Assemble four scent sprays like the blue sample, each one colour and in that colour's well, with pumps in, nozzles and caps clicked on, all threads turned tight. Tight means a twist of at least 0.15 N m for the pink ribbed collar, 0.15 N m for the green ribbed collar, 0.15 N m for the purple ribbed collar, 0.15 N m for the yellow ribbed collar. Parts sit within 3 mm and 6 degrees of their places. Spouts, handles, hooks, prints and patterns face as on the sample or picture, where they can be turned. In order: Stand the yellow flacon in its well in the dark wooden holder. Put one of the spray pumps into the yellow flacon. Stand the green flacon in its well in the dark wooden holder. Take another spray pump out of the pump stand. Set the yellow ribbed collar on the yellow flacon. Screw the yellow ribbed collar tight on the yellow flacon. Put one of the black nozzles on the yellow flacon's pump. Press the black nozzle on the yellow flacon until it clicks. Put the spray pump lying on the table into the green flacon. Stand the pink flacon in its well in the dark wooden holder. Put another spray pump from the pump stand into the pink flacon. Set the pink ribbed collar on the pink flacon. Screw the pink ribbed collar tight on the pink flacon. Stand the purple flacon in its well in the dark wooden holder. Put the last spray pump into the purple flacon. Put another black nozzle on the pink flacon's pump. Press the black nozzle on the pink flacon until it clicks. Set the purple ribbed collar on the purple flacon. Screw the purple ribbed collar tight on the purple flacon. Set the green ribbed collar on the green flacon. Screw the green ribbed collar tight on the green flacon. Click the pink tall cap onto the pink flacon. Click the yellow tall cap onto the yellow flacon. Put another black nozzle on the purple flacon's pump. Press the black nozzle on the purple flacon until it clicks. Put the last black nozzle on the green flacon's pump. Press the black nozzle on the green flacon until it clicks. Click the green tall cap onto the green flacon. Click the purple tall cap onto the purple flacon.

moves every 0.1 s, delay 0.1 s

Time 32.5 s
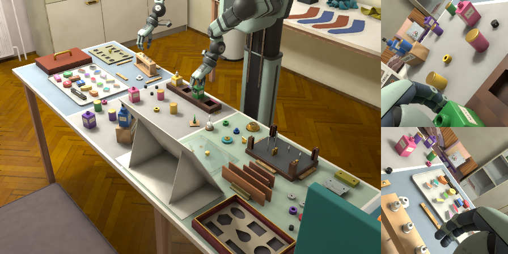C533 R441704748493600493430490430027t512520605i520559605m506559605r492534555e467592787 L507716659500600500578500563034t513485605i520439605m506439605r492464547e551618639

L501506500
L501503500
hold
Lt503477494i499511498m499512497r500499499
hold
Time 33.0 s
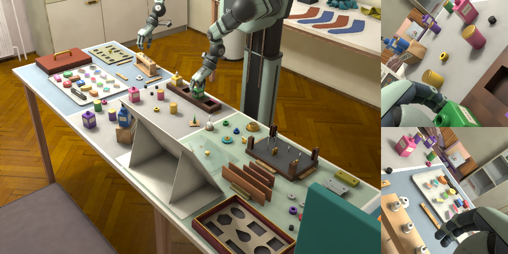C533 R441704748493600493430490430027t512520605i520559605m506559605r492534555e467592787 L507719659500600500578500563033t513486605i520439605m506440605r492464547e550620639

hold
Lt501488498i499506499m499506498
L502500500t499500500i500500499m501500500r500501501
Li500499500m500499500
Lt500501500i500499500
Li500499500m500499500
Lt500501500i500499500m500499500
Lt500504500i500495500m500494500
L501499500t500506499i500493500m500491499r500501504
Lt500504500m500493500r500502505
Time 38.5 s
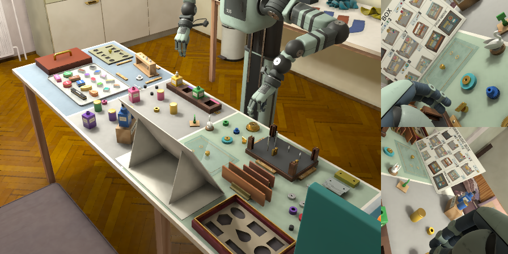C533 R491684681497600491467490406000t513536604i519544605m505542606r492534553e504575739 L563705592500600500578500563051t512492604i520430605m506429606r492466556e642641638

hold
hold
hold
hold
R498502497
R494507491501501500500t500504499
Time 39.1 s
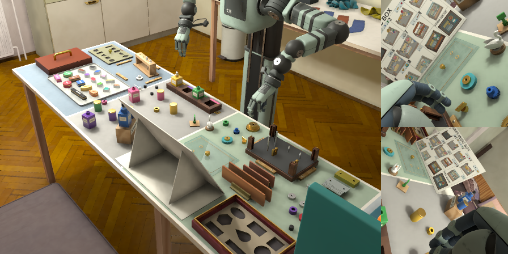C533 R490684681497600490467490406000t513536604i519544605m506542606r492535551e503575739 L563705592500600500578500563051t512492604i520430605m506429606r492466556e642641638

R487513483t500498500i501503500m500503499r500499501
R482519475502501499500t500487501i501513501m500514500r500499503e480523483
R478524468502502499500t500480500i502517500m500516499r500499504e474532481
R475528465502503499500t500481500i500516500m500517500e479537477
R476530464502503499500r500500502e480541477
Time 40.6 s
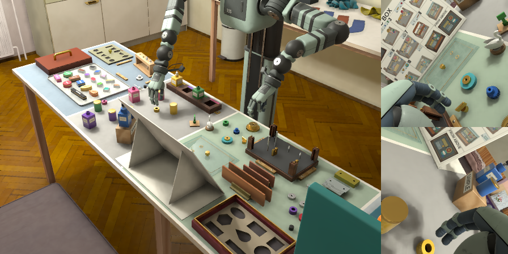C533 R463720641500600501458501409036t513515605i520564606m506563605r492534555e486625717 L563705592500600500578500563051t512492604i520430605m506429606r492466556e642641638

hold
hold
R499499502
hold
hold
R500499502
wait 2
R499502499
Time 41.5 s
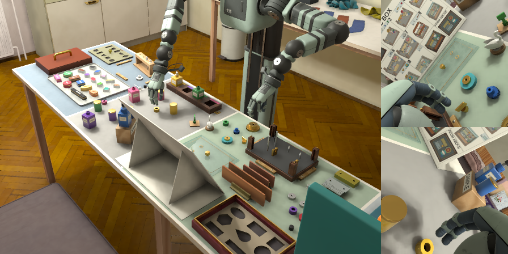C533 R463720642500600500458500409036t513515605i520564606m506563605r492534555e486625717 L563705592500600500578500563051t512492604i520430605m506429606r492466556e642641638

R498507497499500500500
R498513495
R497516495t500503500i500497500m500498500
R498515497t500506500i500494500m500495500
R499510500i500494500
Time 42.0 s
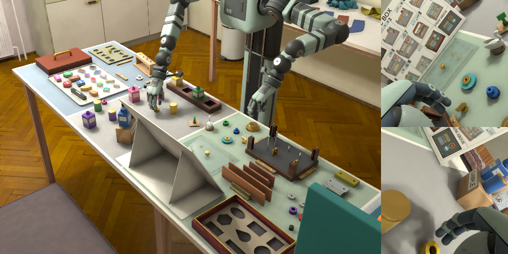C533 R462727639500600500458500409034t513516605i520562606m506562605r492534555e487633716 L563705592500600500578500563051t512492604i520430605m506429606r492466556e642641638

R500504501t500505500i500494500m500495500
Rt500504500i500494500m500495500
Rt500504500i500494500m500495500
Rt500505500i500493500m500495500
Rt500501500i500498500m500499500
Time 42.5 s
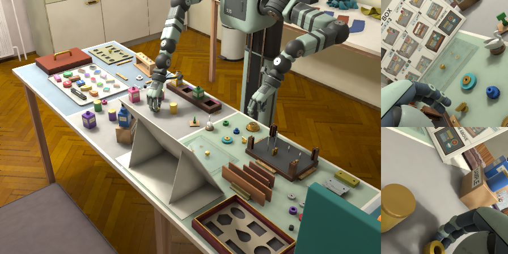C533 R461729639500600500458500409020t513522605i520554606m506555606r492534555e488636715 L563705592500600500578500563051t512492604i520430605m506429606r492466556e642641638

Rt501508498i499496499m499497499r500500499
Rt501515495i498494497m499495497r500500497
Rt502519494i498491496m499492496
R501498502t502517495
R501493502t502517495i499489497m500491497r500500498
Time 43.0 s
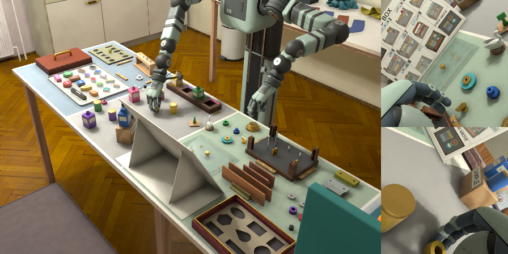C533 R461729639500600500458500409017t513524604i520553605m505554605r492534553e488636715 L563705592500600500578500563051t512492604i520430605m506429606r492466556e642641638

R500486503i499490497r500500498
R502477507500497500500r500500498
R504469512500494500500t501515496i498492498m500493498r500500498
R508466520500491500500t501513497i498493498m500495498r500500498
R511466528500487500500r500500498
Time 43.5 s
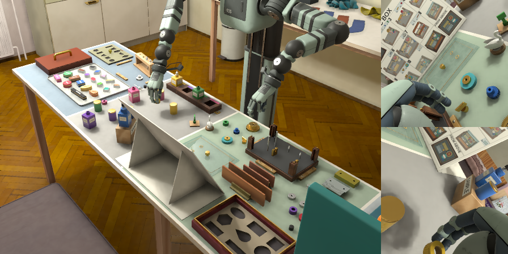C533 R463718642500600500464500407017t512523604i520552606m505553605r492534550e486625717 L563705592500600500578500563051t512492604i520430605m506429606r492466556e642641638

R513469533500484500500t502514496m500494497r500501498
R514474536501483500500t502516495i499491497m500493497
R515481537501482499500t502517495m500492497
R515486537500482499500t502518494i498490497r500501499
R515489537500482500500e491483522
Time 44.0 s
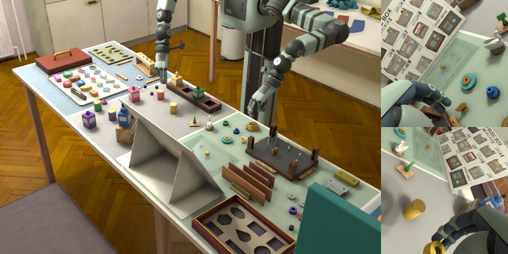C533 R471704660500600500494500400017t512523605i521552606m505553605r492535548e481603728 L563705592500600500578500563051t512492604i520430605m506429606r492466556e642641638

R514491537501482500500
R514492537501482500500
R515492536500482500500t502514496i499491497m500493497r500501500
R515494535500483500500t502512497i499492498m500494498
R513497533501484500500t502513496i499492497
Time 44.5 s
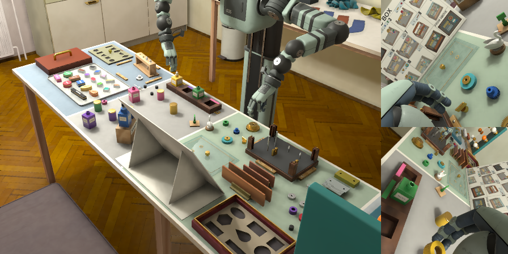C533 R479699680500600500528500404017t512524604i520553606m505554605r492536547e478593740 L563705592500600500578500563051t512492604i520430605m506429606r492466556e642642638

R510502526501487500500t502512497
R507505519500491500500
R504506511500495500500
R501507506500496500500
R500504503500486500500
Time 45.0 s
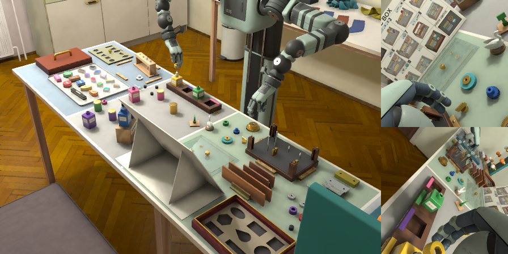C533 R483701690499600500545500411017t513523605i520552605m505553605r492537547e476592744 L563705592500600500578500563051t512492604i520430605m506429606r492466556e642642638

R500501501501473500500
R500500501501463500500
R501500501501457499500
R500500501500454500500t502515496
R500500502500454500500t502517495i498492497m500493497
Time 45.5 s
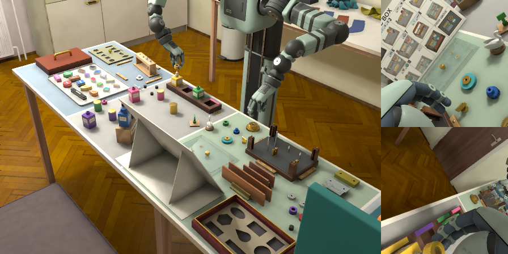C533 R483702690500600501589501454017t513523605i520552605m505553605r492537547e476598739 L563705592500600500578500563051t512492604i520430605m506429606r492466556e642642638

R501499502501455500500t502518494i498491497m500492497
R501499502501456500500
R501499502501460500500
R501500502501467500500
R501500502500481500500t502515495m499493497
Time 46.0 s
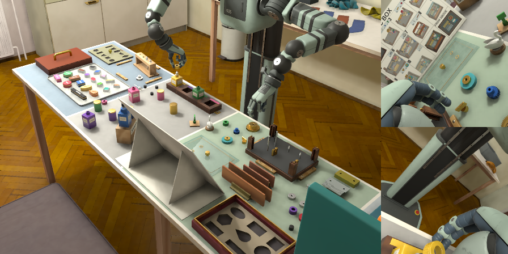C533 R483701690499600501594500533017t513523604i520552605m506554605r492537547e482607726 L563705592500600500578500563051t512492604i520430605m506429606r492466556e642642638

Rt502512497i499493498m499494498
hold
Rt502513497
hold
hold
hold
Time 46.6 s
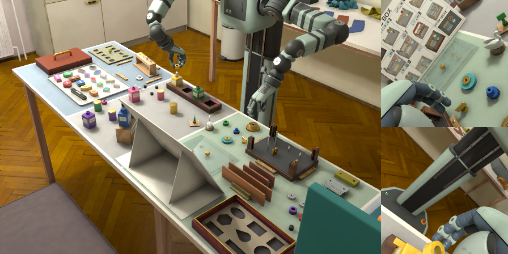C533 R483702690499600501590500543017t513523605i520552606m505553605r492537547e485608723 L563705592500600500578500563051t512492604i520430605m506429606r492466556e642642638

R501500501
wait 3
R500501501
R499503501
R499507501499500501500
R500510501
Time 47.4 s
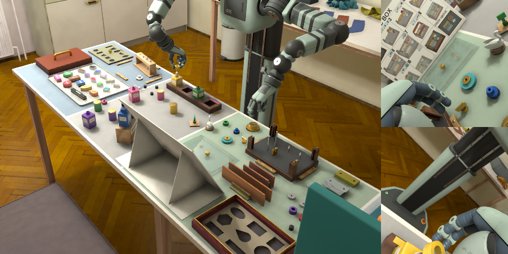C533 R483702690499600501590500543017t513523605i520552606m505553605r492537547e484609723 L563705592500600500578500563051t512492604i520430605m506429606r492466556e642642638

R500512501499500501500
R499513502
R500512502
R500510501
R500506501
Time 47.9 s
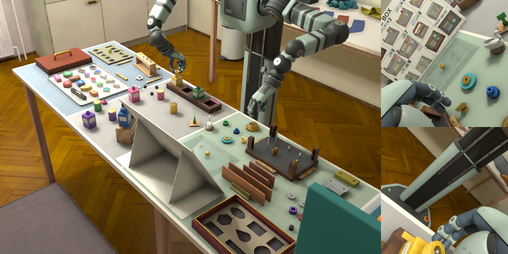C533 R483709690498600500590502543017t513523605i520552606m505553605r492537547e485613721 L563705592500600500578500563051t512492604i520430605m506429606r492466556e642642638

R500503502
Rt501515496i498492498
R500502502t501517495i498491497m500493497
Rt502518494i498490497
hold
R500502501500503500500t502518494
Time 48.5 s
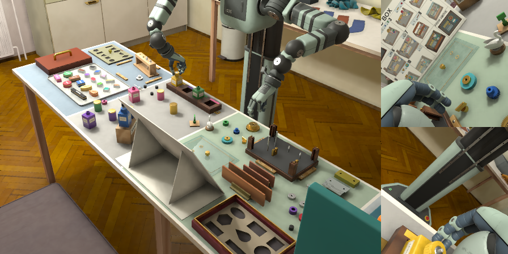C533 R483711690498600500590502543017t513523605i520552605m505553605r492537547e485615720 L563705592500600500578500563051t512492604i520430605m506429606r492466556e642641638

R500502501500515500500
R501502501499530500500
R500502501498543500500
R500501501498550499500
R500501501499552499500e481484528
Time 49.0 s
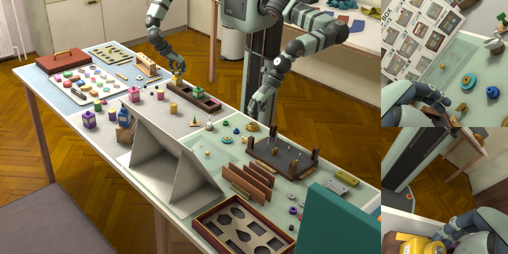C533 R483711690497600499600502494016t512523604i520552605m505553605r492537547e480611726 L563705592500600500578500563051t512492604i520430605m506429606r492466556e642641638

R500502501499553500500
R500501501499553500500
R500501501498553500500
R499502501498553500500
R499501501499553499500
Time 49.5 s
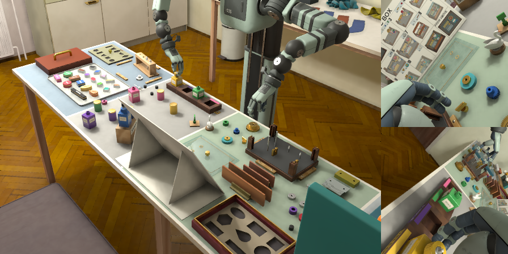C533 R483711689497600499550501413016t512523604i520552605m505553605r492537547e473601739 L563705592500600500578500563051t512492604i520430605m506429606r492466556e642641638

R499501501499550499500
R499502501499547500500
R499502502499544500500e514499483
R499502502499541500500e506508486
R499502502499539500500e506515482
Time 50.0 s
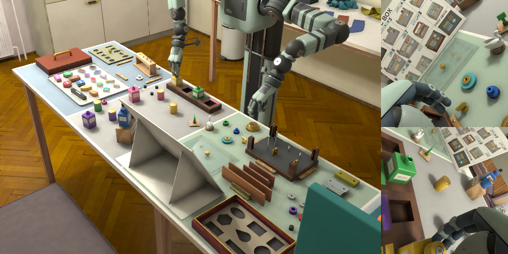C533 R483711689498600500464499407016t512523604i520552606m505553605r492537547e478597736 L564705592500600500578500563051t512492604i520430605m506429606r492466556e642641638

R499502502499538500500e517515472
R500502502499538500500
R500502501499540500500
R500502501499546500500e522521473
R500502502499549500500t505518495m500492497e513526479
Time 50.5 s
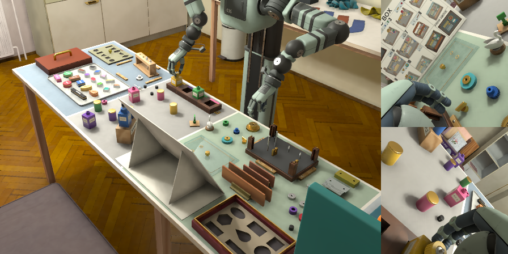C533 R482711689498600500411498455016t511523604i520551605m505553605r492537547e488603723 L563705592500600500578500563051t512492604i520430605m506429606r492466556e642641638

R500502503499545500500e516519482
R500502503500535500500t504512497i499494498m500495498
R501501502500519500500t500503500i500499500m500499500
R501501502500506500500t499500500i500501500m500501500
R500500502t499500500m500501500
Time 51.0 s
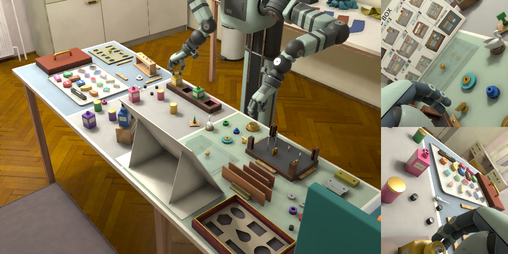C533 R482711689498600500401498514018t511522605i520552606m505554605r492537547e494611716 L563705592500600500578500563051t512492604i520430605m506429606r492466556e642641638

R500499502t499500500i500501500m500501500
R501496501t499499500m500501500
R501495501500496500500t500497499i500504500m500504500
R500497502500483500500t501493499i499510499m500507500r500499503
R500499502500469500500m500507500r500498505
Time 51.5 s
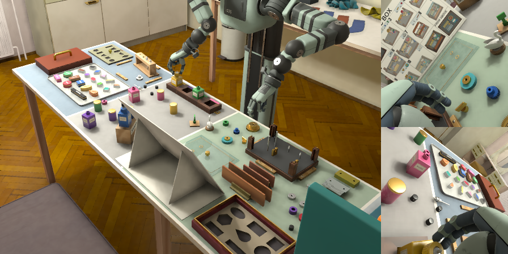C533 R482710689498600500400498508024t511520604i520555606m505557605r492537547e494610716 L563705592500600500578500563051t512492604i520430605m506429606r492466556e642641638

R500499502501458500500t501497500i500506500r500498506
R500499501501454500500r500499505
R500499501500456500500r500499503
R500500502500459500500t501500501r500499502e472488531
R499500502501461501500e478487530
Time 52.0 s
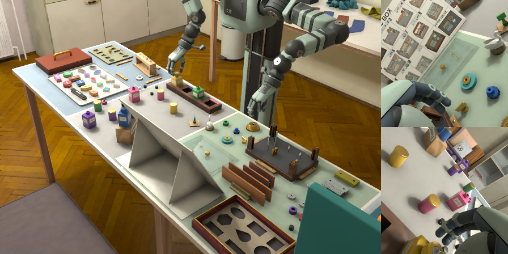C533 R482710690498600500424499435035t512515604i520563606m505563605r492534554e485602726 L563705592500600500578500563051t512492604i520430605m506429606r492466556e642641638

R500499501501463501500t501500500r500500501
R500498500500464500500
R500499501500462500500
R500499501501459500500
R500499501501456500500
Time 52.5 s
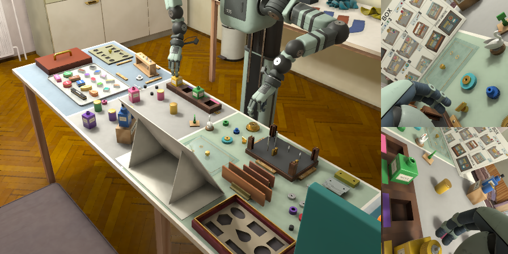C533 R482710690497600500485500401035t513515604i520563606m505563605r492534556e471600744 L563705592500600500578500563051t512492604i520430605m506429606r492466556e642642638

R501500500501452500500
R501500500501450500500
R500499501501450500500
R500500502501450500500
R501500502501450500500
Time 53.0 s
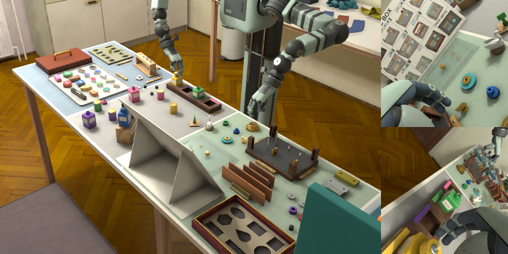C533 R482710689498600500569501427035t513515604i520563606m505563605r492534556e468603746 L563705592500600500578500563051t512492604i520430605m506429606r492466556e642642638

R501500502501450500500
R501500502501450500500
R501500502502454500500
R501499502502460500500
R501499502501472500500
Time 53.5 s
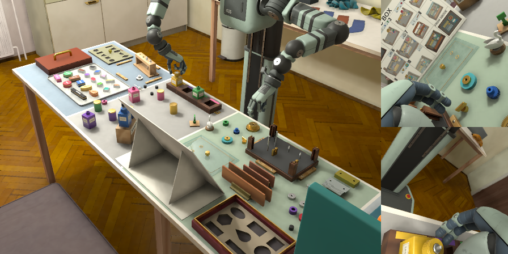C533 R482710689498600500599502510035t513515604i520563606m505563605r492534556e476610730 L563705592500600500578500563051t512492604i520430605m506429606r492466556e642642638

R501499502500487500500
hold
hold
R500500502
hold
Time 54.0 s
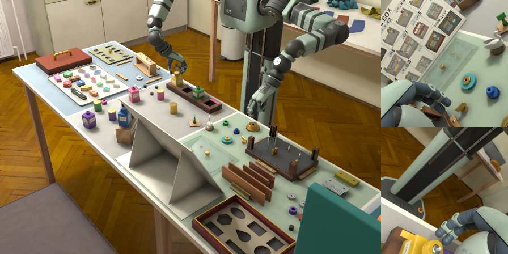C533 R482710690498600500596502529035t513515604i520563606m505563605r492534556e480612726 L563705592500600500578500563051t512492604i520430605m506429606r492466556e642642638

Rt500501500i500497500m500498500
R501502502t500505500i500494500m500495500
R501504503500500499500
Ri500494500m500495500
Rt500504500i500494500m500495500
Ri500494500m500495500
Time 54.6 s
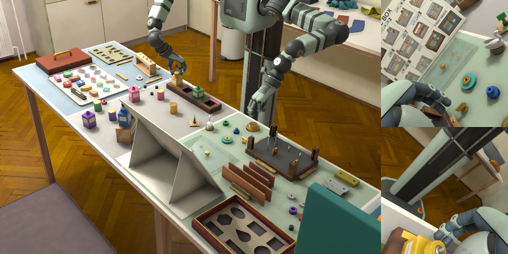C533 R482711690499600500596501529025t513520604i520557606m505558605r492534556e479613725 L563705592500600500578500563051t512492604i520430605m506429606r492466556e642642638

R500500502500503499500t500504500i500494500m500495500
R500500502500515499500t500499500i500498500m500499500
R500500502500529500500t500506499i499496499m500498499r500500499
R500500501499540500500t501513496i498494497m500495497r500500497
R500499501499547500500t502516495i499494497m500494497
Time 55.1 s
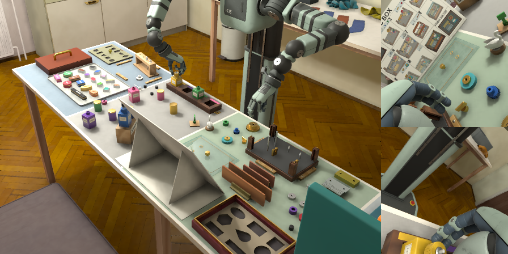C533 R482711690500600500600500506019t512521604i520552606m505554605r492534555e476611730 L563705592500600500578500563051t512492604i520430605m506429606r492466556e642642638

R500499501500550500500t502511497i499496498m500495498e481489533
R500499501500550500500m500494498r500500498
R500499501499550500500r500500498
R500499501499549500500r500500498
R499499500500550500500
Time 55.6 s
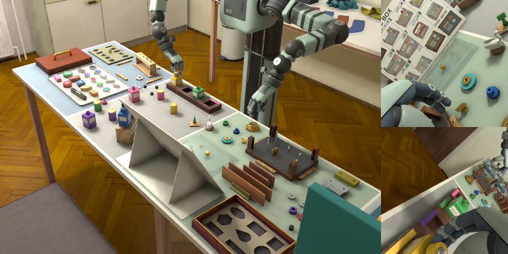C533 R483711690500600500565500424017t512523604i520551605m506555605r492534552e467605746 L563705592500600500578500563051t512492604i520430605m506429606r492466556e642642638

R499500500500550500500r500500498
R499499501500549500500
R500500501500547500500r500500498e511497482
R500500501499543500500r500501498
R500500501499540500500t501511497m499493497
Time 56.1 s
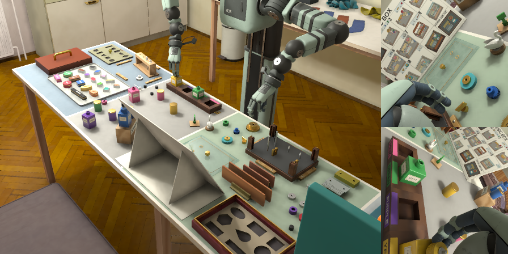C533 R483711690501600501478501403017t513523604i520551605m506554605r492534549e469602745 L563705592500600500578500563051t512492604i520430605m506429606r492466556e642641638

R500500501500538500500t501510498m499494498e527503462
R500500501500538500500m499493498r500501499
R499500502500539500500t502513496i499494498m500493497
R499500502500542500500t502515495i499493498m500492496r500501499
R500500502500547500500
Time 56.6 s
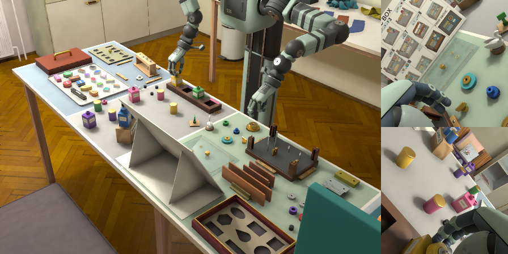C533 R483711690501600500418501442016t513524604i520551605m505554605r492535547e484603726 L563705592500600500578500563051t512492604i520430605m506429606r492466556e642641638

R500500502500546500500m500492497
R500500502500541500500t501513496i499494498
R499499502500527500500t501506499i499497499m500496499
R500499502500511500500t500499500i499500500m499500500
R500498501i500501500m500501500
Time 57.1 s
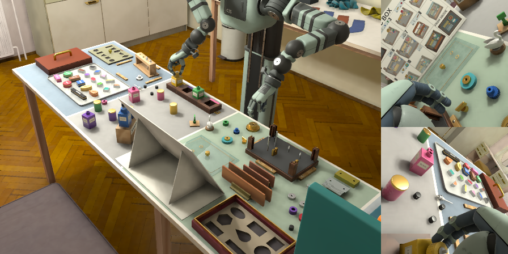C533 R482711690501600500401501513016t513524604i520551605m505555605r492536546e494609716 L563705592500600500578500563051t512492604i520430605m506429606r492466556e642641638

R500498501
R500497501t501500500i500501500m500501500
R500496501t500499500i500502500m500502500
R500496501500491500500t500495500i500506500m500506500r500500501
R500497502500477500500t500493500i500510500m500507500r500499504
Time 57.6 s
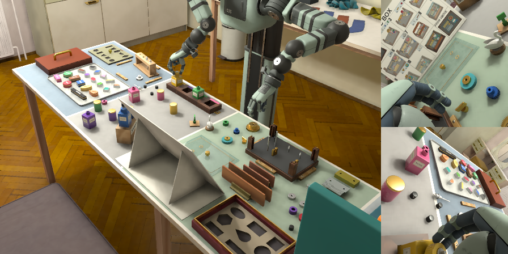C533 R482710690500600500401501515020t513522604i520553605m505557605r492536546e494609716 L563705592500600500578500563051t512492604i520430605m506429606r492466556e642641638

R500499502500464500500m500505500r500499505
R500499502500455500500t500497500r500500505
R500499502500454500500r500499505
R500499502499456500500
R499500501499458500500r500499503e478486529
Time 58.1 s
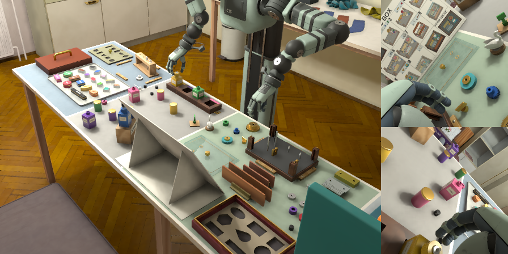C533 R483709690501600501414501450035t513515604i520563605m505563605r492535553e487602725 L563705592500600500578500563051t512492604i520430605m506429606r492466556e642641638

R499500501500461500500
R500498501500462501500m501500500
R500498501499461500500
R500499501500459500500
R500500501500456500500
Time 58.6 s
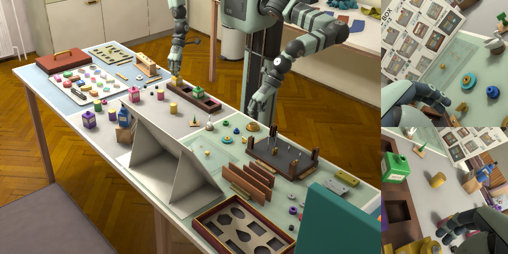C533 R482709690500600501471501404035t513515604i520563605m505563605r492534556e472599743 L563705592500600500578500563051t512492604i520430605m506429606r492466556e642641638

R500500500500452500500
R501499500499450500500
R501499501499450500500
R500500502500450500500
R500500502501450500500
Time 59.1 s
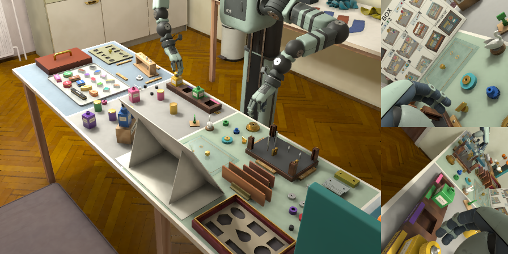C533 R482709690500600500557500418035t513515604i520563605m506563605r492534556e468603747 L563705592500600500578500563051t512492604i520430605m506429606r492466556e642641638

R501500502500450500500
R501500502500450500500
R501499502500452500500
R501499502500458501500
R501500502500468501500
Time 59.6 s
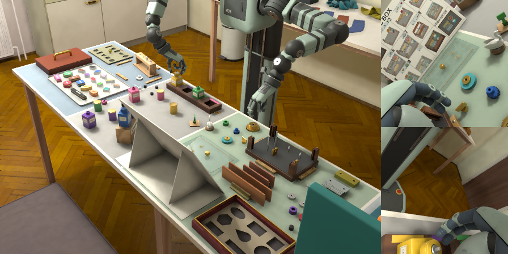C533 R482709690500600499600500498035t513515604i520563605m506563605r492534556e475610732 L563705592500600500578500563051t512492604i520430605m506429606r492466556e642641638

R501500502501483500500
hold
hold
hold
R501502503t500502500i500498500m500498500
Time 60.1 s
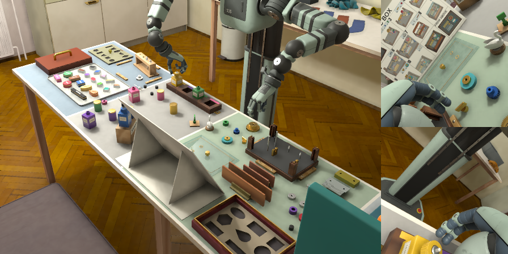C533 R482709690500600500596500528035t513515604i520563605m506563605r492534556e479612726 L563705592500600500578500563051t512492604i520430605m506429606r492466556e642641638

R501505503499500500500t500505500i500496500m500495500
R501504502i500496500
Ri500495500m500495500
Rt500503500i500496500m500495500
R500500502500503500500t500503500i500496500m500495500
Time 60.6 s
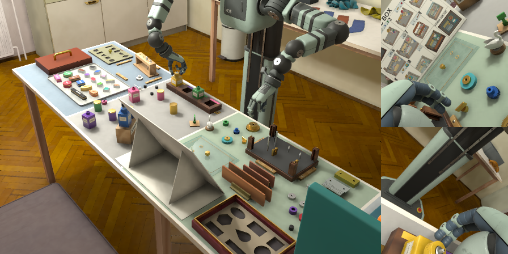C533 R483711690500600499596500528026t513520604i520559605m506558605r492534556e479613725 L563705592500600500578500563051t512492604i520430605m506429606r492466556e642641638

R500500502500515499500t500503500i500496500m500495500
R500499501500529499500t500503500i500496500m499500500
R499499502500540500500t500499500i500495500
R500499502499547500500i500497500m500501500
R500499502499549500500t501506499i499498499m500495499r500500499e482488532
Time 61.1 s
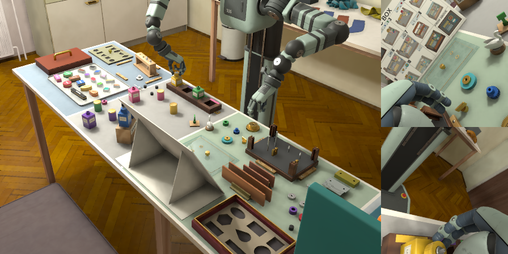C533 R482711690500600500599500489020t512521604i520553605m505555606r492534556e474610733 L563705592500600500578500563051t512492604i520430605m506429606r492466556e642641638

R500499501500549500500t501513497i499497498m500492497r500500497
R500499500500550500500t502517495i499495497m500490496
R499500500500550500500t501514496i499495498
R498500501499550500500t499506498i500499500m499491497r500500498
R498500501499549500500t498500500i501503502m499493498r500500498
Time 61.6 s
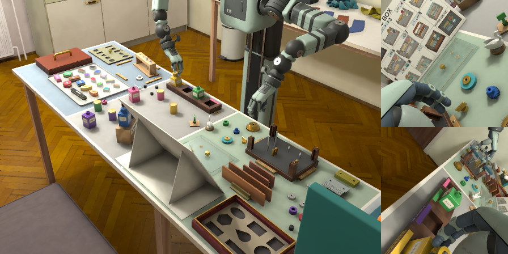C533 R483711690500600500549500413010t514528603i519546603m506554605r492534553e467603747 L563705592500600500578500563051t512492604i520430605m506429606r492466556e642641638

R499500501500547500500t498501500r500500498
R499501502501545500500t499503500i500501501m500491497r500500498e511497483
R499502503501541500500t499506499i499498499m499489496r500500498
R499502504500538500500t500507498i499497499m499488495r500500498e523499467
R499501504500536501500t500509497i500497499m499487495r500501498e520507468
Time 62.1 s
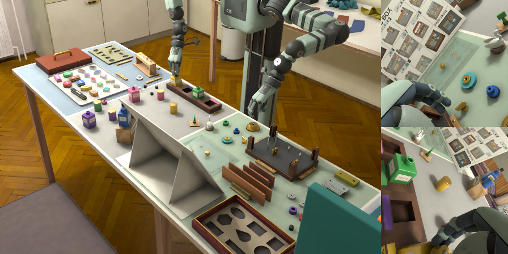C533 R483711690501600500465500406012t513527604i519548604m506556606r492534550e472600742 L563705592500600500578500563051t512492604i520430605m506429606r492466556e642641638

R500501504501537500500t500509497i500497499m499485494e519514468
R499501504501539500500t499509497e527513464
R499501504501543500500t498509497r500501499e532513464
R500501504501547500500e530515469
R500501505501547500500e525515475
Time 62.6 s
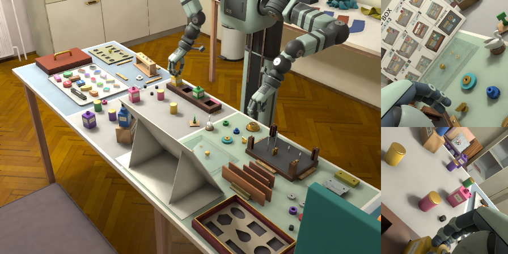C533 R482711689501600499411500453010t515528603i519547604m506555606r492535548e485605724 L563705592501600500578500563051t512492604i520430605m506429606r492466556e642641638

R500501505502542500500t496511496i500497499m499486494e522513480
R501501504502531500500t498506498i500499500m500493497
R501501504501515500500t500501500i500501500m500499500
R502500504t500499500m500501500
R502500503501501499500i500502500m500501500
